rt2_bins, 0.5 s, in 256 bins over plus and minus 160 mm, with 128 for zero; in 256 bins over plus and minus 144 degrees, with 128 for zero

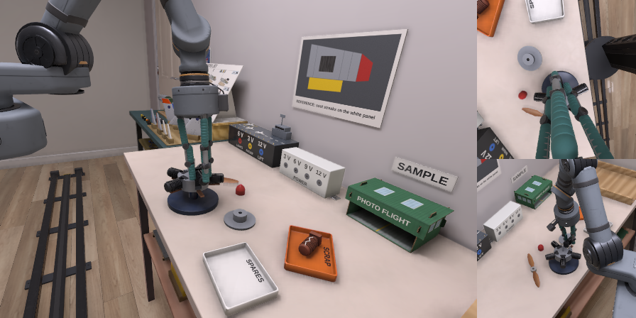R 385 -287 910, -3 -16 -99, -99 -13 5, 30. Base. Camera 20 -674 1155, 74 57 -36, 63 -77 6

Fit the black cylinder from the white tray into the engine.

0 127 128 120 128 128 128 254 128 128 128
